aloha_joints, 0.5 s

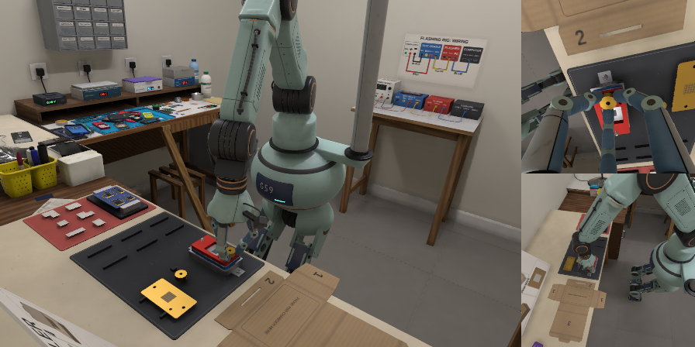R joints -18 32 104 -5 36 64, 450 156 49, 0 0 -100, 75 -67 0, 20, tips 0 -18 146, 16 8 146, -15 9 145. Torso joints 255. Base. Camera 929 559 514, -75 -52 -41, -59 80 6
[-0.320, 0.558, 1.807, -0.086, 0.633, 1.113, 0.14, 0.000, -0.018, 0.146, 0.016, 0.008, 0.146, -0.015, 0.009, 0.145, 0.255, 0.000, 0.000, 0.000]

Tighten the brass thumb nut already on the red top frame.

[-0.321, 0.557, 1.809, -0.088, 0.630, 1.332, 0.03, 0.000, -0.003, 0.139, -0.002, 0.001, 0.136, -0.001, -0.005, 0.136, 0.255, 0.000, 0.000, 0.000]
